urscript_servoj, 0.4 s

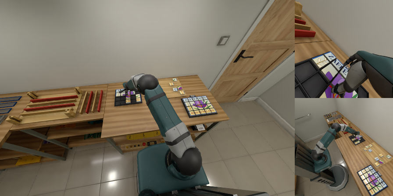R joints -21 59 77 -2 9, 728 282 53, 10 14 -99, 96 24 13, 50, tips 15 3 124, 15 92 126, 7 44 74. Torso joints 650. Base. Head -8 51. Camera 15 163 796, 62 -9 -78, -14 -99 0
servoj([-0.3705, 1.0368, 1.3483, -0.0286, 0.1579])
rq_move(121)
set_thumb([0.015, 0.003, 0.124])
set_index([0.015, 0.092, 0.126])
set_middle([0.007, 0.044, 0.074])
set_torso([0.650])
set_base([0.000, 0.000, 0.0000])
set_head([-0.1411, 0.8907])

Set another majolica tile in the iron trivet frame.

servoj([-0.2097, 0.9623, 1.4341, -0.0595, -0.0785])
rq_move(109)
set_thumb([0.015, -0.001, 0.124])
set_index([0.015, 0.095, 0.125])
set_base([0.000, 0.000, 0.0003])
set_head([-0.1413, 0.8897])
